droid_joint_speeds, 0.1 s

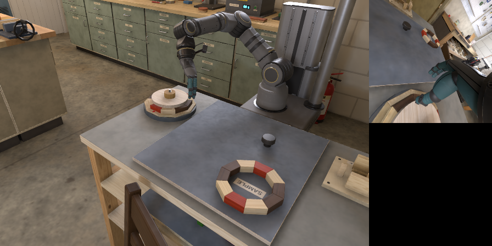R joints -83 -51 -88 92 -21 67 -57, 444 -170 108, 1 0 -100, 69 72 0, 62, tips 12 2 105, 18 76 105, 4 77 105. Torso joints 427. Base. Camera 1136 350 535, -66 -52 -55, -63 78 1

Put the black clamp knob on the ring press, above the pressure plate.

[-0.01, 0.31, 0.31, 0.54, 0.19, -0.39, 0.50, 0.23, 0.000, 0.000, 0.000, 0.000, 0.000, 0.000, 0.000, 0.000, 0.000, 0.000, 0.000, 0.000, 0.00]
